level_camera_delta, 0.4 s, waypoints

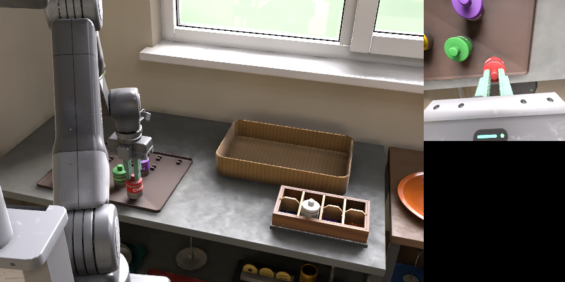R -216 774 1104, 0 100 0, 96 0 -30, 14. Base. Camera 858, 0 51 86, 100 0 0

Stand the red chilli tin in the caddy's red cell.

R515422498500500500486 B500500500
